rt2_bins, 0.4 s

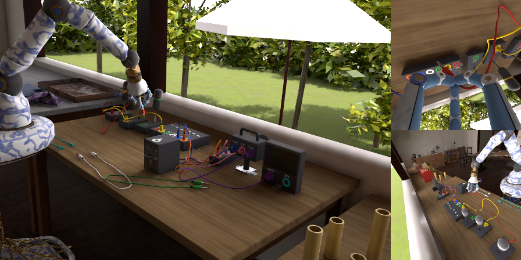R 568 -152 942, 40 23 -89, 53 73 43, 1, tips 0 -10 131, 7 1 133, -8 2 133. Base. Camera -423 -1510 1376, 67 68 -31, 72 -69 5

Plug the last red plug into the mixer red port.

0 191 147 130 201 112 109 255 128 128 128 128 128 128 128 128 128 128 128 128
